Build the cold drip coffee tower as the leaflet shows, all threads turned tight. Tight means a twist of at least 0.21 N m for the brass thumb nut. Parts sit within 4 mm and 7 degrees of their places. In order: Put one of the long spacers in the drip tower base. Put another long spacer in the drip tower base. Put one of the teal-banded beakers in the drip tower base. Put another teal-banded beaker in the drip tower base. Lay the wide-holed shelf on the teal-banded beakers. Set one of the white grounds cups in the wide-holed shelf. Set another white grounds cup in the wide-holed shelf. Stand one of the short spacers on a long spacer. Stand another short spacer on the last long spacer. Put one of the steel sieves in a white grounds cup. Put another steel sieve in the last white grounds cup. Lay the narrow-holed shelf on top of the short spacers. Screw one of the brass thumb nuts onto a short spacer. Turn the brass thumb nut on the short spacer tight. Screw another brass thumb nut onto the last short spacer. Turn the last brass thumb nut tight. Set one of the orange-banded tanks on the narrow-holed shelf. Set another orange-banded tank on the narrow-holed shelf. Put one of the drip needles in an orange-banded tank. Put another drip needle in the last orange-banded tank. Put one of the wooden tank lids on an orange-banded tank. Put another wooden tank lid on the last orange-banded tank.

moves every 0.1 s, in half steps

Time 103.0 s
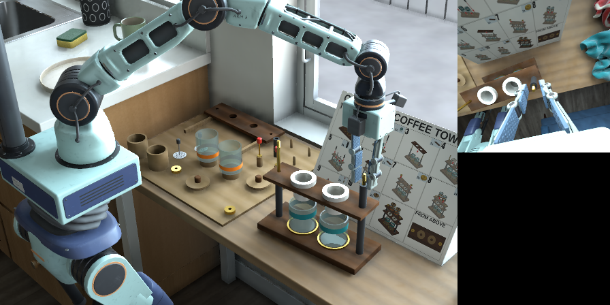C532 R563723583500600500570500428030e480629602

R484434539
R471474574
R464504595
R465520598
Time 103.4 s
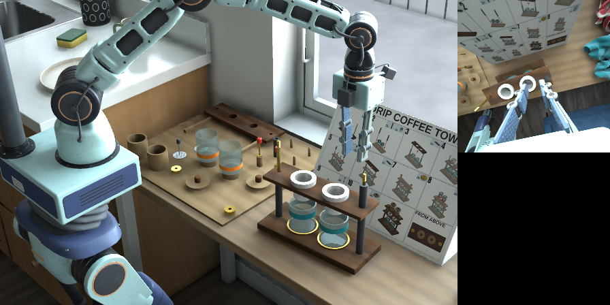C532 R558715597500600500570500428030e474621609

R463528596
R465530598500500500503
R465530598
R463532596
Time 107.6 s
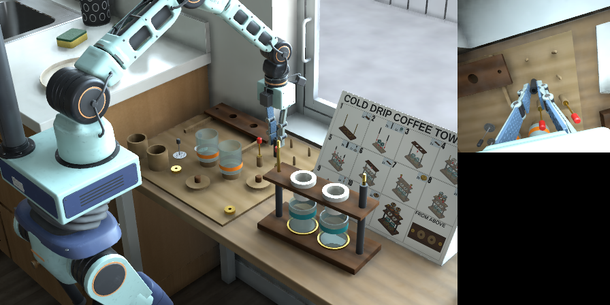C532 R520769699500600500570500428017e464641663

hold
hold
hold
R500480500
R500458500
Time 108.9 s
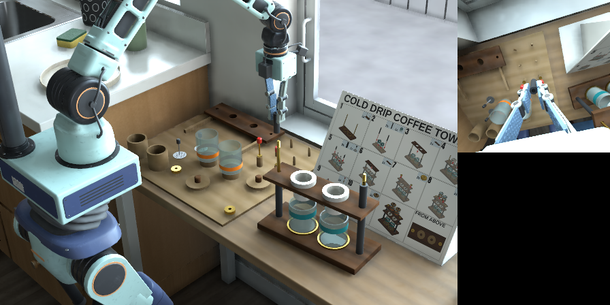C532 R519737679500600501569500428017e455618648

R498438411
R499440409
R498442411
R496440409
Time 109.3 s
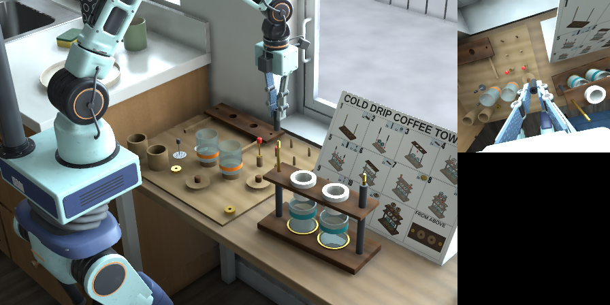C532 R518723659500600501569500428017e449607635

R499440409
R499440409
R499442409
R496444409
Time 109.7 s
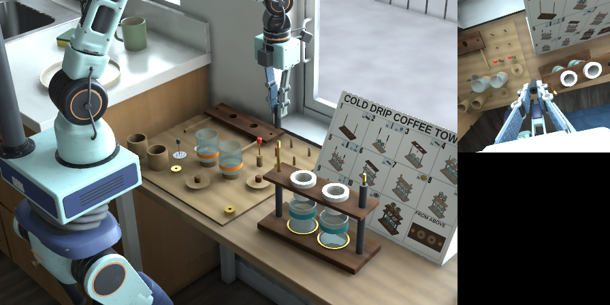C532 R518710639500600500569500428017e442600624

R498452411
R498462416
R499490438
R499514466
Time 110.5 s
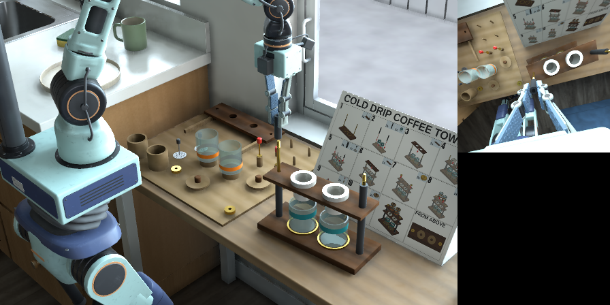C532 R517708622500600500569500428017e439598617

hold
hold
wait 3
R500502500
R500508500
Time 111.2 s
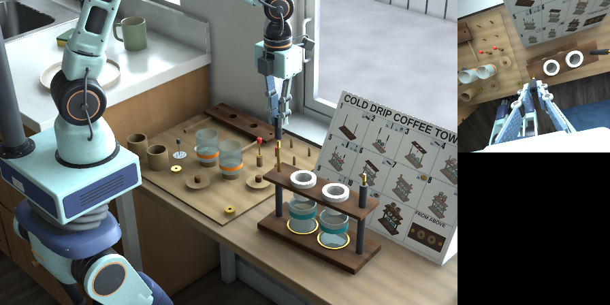C532 R517708622500600500569500428017e440598617

R500512500
R500512500
R500510500
R500510500
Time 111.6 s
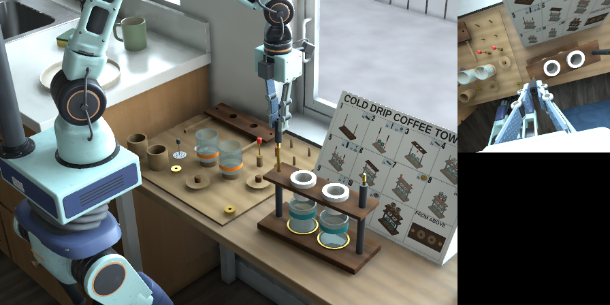C532 R518711622500600500569500428017e441598618

hold
hold
hold
R500518500
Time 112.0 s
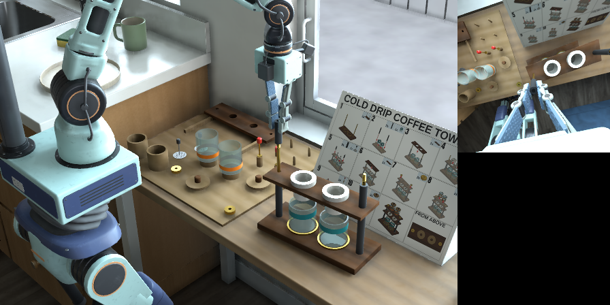C532 R518712622500600500569500428017e441598618

R500536500
R502550501
R500554500
R498558499
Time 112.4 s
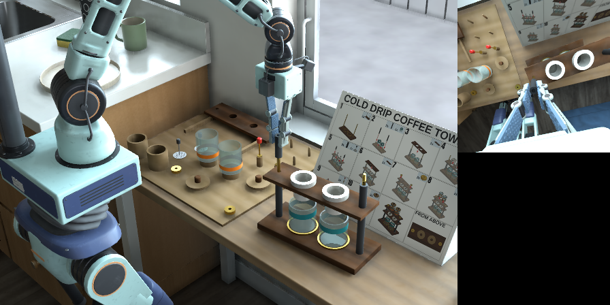C532 R517723622499600500569500428017e446601619

R500556500
R500544500
R497530500
R499516502
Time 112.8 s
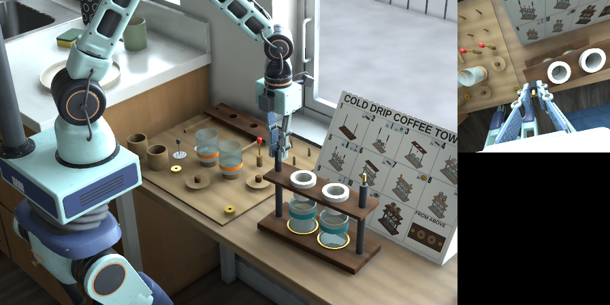C532 R517732622500600500569500428017e451604621

R500510500
hold
hold
R500502500500500500513
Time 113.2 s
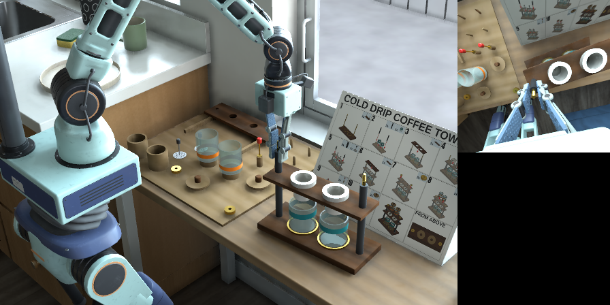C532 R517732622500600500569500428017e451604621

hold
hold
hold
hold
hold
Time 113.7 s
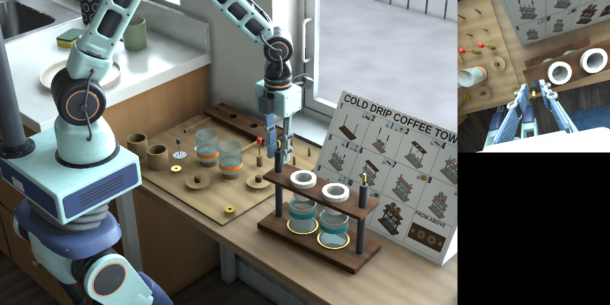C532 R517732622500600500569500428030e452604621

R500478500
R500454500
R500428500
R498414506
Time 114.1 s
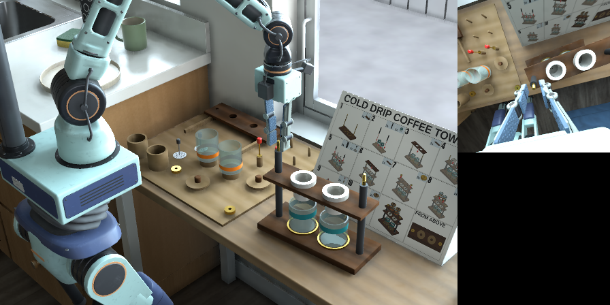C532 R517721622500600500569500428030e446601619

R479432535500498500500
R461468564500496500500
R452504582499494502500
R449524585499494502500
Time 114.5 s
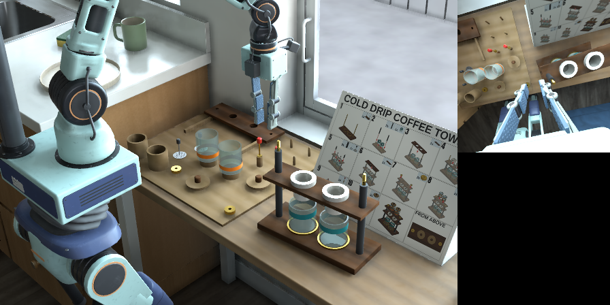C532 R509716636500600500572499430030e437597620

R449534585502494501500
R448538587502494501500
R448540584500494500500
R449538585500494500500e494508539
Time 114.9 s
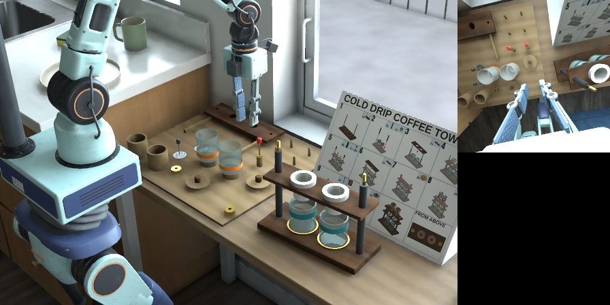C532 R498724655500600499575499434030e436598626

R449536585502494501500
R448538584502496501500
R450540583502496501500
R449540582500494500500
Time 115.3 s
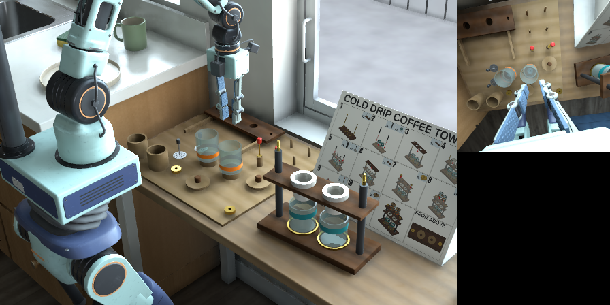C532 R487732674500600499577500436030e436601636

R449538585501494498500
R449536585503494500500
R450536583502494501500
R450538583502494501500
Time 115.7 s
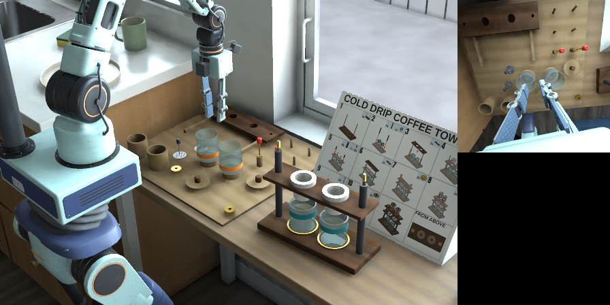C532 R476741692500600499580500440030e435606647

R450540583501494498500
R450542581501494498500
R456546570502496501500
R466550558502496501500
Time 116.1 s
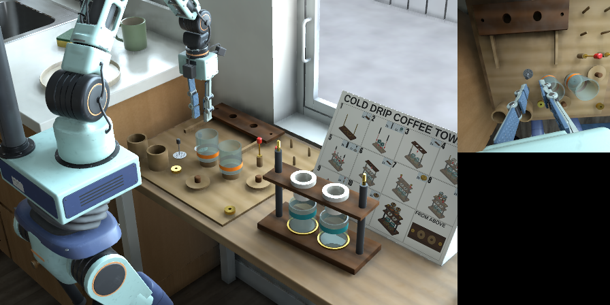C532 R466751709500600499582500443030e433614659

R479546535
R491536514
R499522502
R500514500
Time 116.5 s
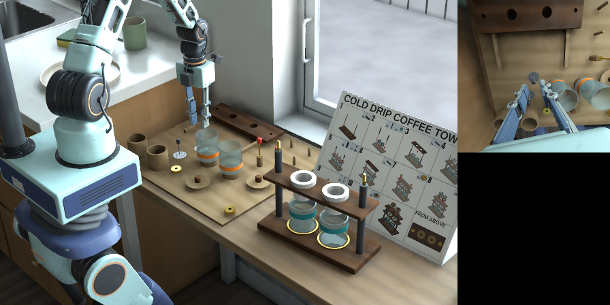C532 R464758712500600500583500444030e434619665

R500506500
R500504500
hold
hold
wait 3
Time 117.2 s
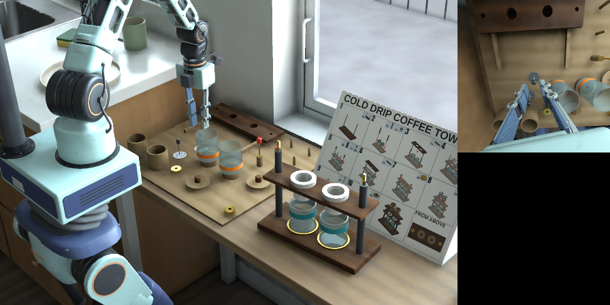C532 R464758712500600500583500444030e434620666

R500514500
R500528500
R501530498
R501524498
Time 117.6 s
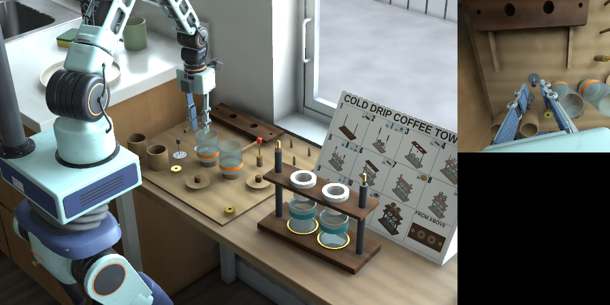C532 R464763712500600500583500444030e436622668

R500516500
R502508501
R500502500
hold
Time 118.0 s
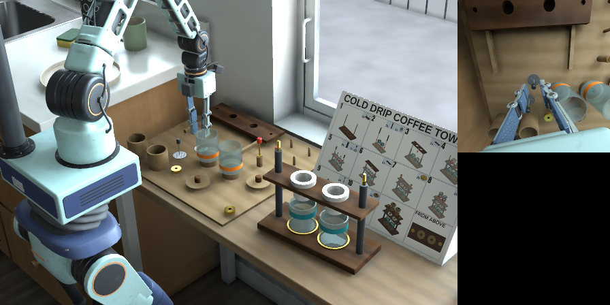C532 R464765712500600500583500444030e436624669

R500500500500500500470
hold
hold
hold
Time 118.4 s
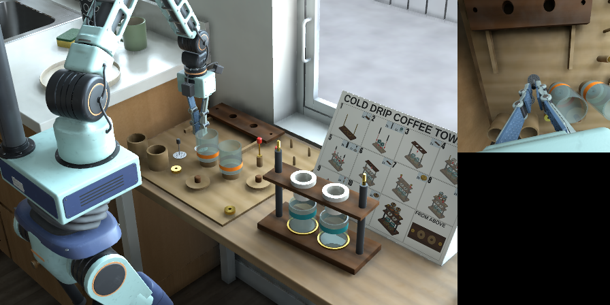C532 R464765712500600500583500444011e436624669

hold
hold
hold
hold
R500478500
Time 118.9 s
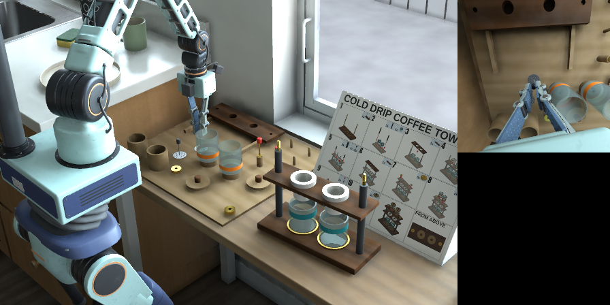C532 R464765712500600500583500444010e436624669

R501450498
R503420493
R507404488
R518398478
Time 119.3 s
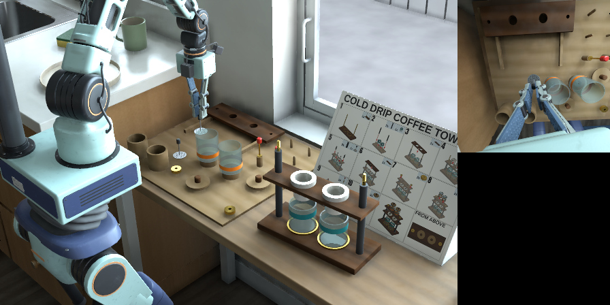C532 R465747710500600501583500444010e433614661

R527404463499502502500
R541422443499504502500
R552440429500504500500
R559454421500504500500
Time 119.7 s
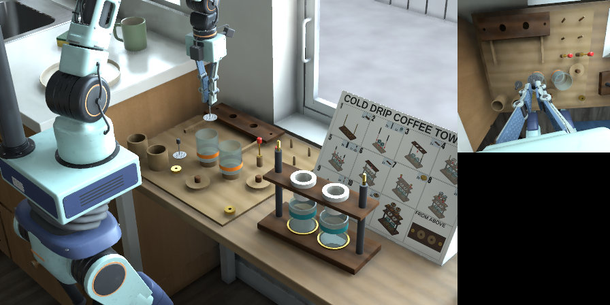C532 R475731697500600501581501442010e431604647

R561460418497504500500
R562462417497504500500
R562462417498504499500
R564462415500504500500
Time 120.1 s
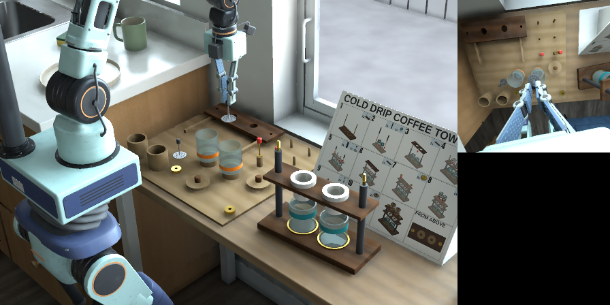C532 R488722678500600501579500439010e433600636

R562462417500504500500
R561464418498506499500
R562462417
R562462417499504502500
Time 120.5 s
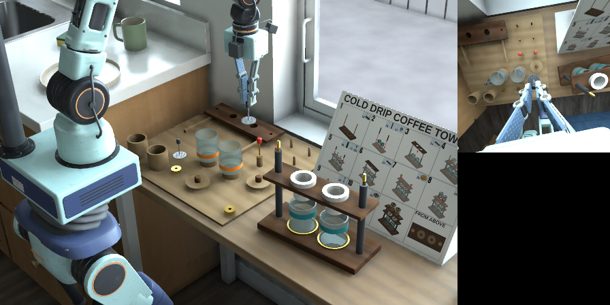C532 R502714660500600501577500437010e434598628

R562462417499506502500
R561464418e511500486
R561464418498504499500
R562464417498504499500
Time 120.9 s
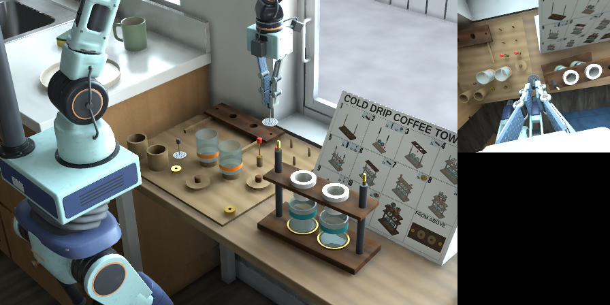C532 R515705642500600500575501434010e437598624

R564468415498504499500
R564480415500504500500
R565494414498506499500
R565516414498506499500
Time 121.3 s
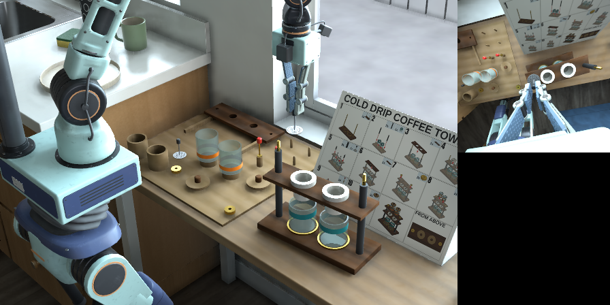C532 R529702623499600500573500431010e446601620

R562534417
R561546418500504497500
R557550420500506497500
R555552426
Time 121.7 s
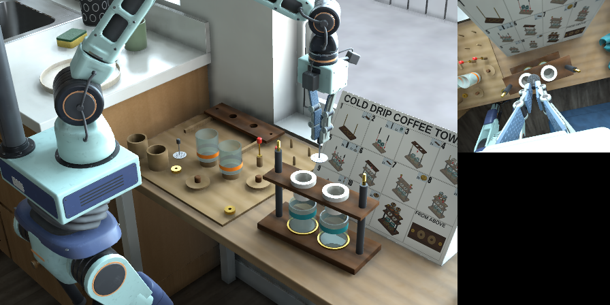C532 R542712605499600500570501429010e460609616

R551554433500504497500
R535546454
R519536474
R508524491498500499500
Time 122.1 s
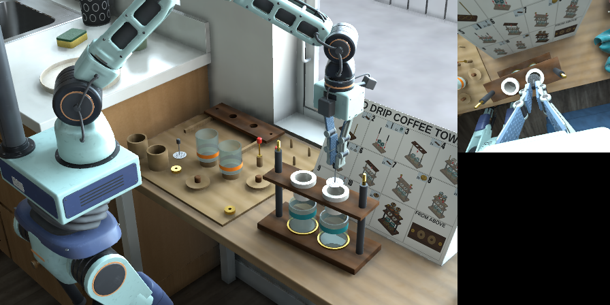C532 R549721596500600500569500428010e469617612

R505516497
R501508498
R500504500
hold
hold
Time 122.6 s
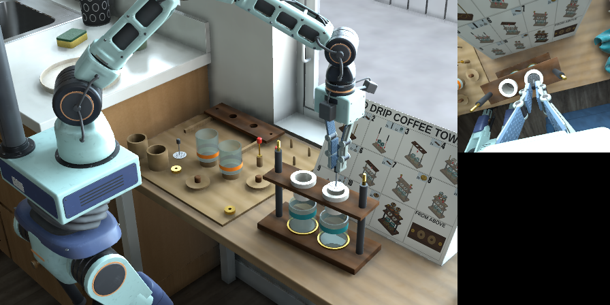C532 R549723595500600500569500428010e470618612

hold
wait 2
R500504500
R498508499
R498510499
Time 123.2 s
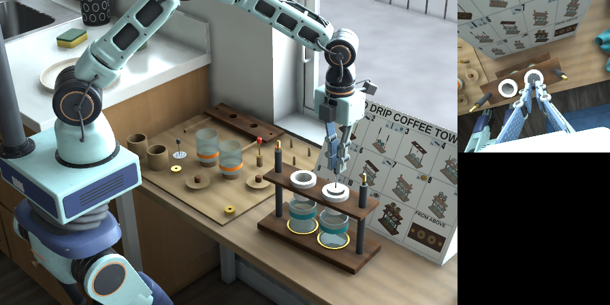C532 R549724595500600500569500428010e471618612

R500510500
R500512500
R500512500
R500508500
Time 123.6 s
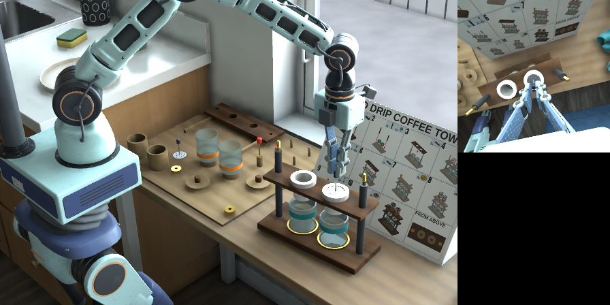C532 R549727595500600500569500428010e471619612

hold
hold
R500514500
R500530500
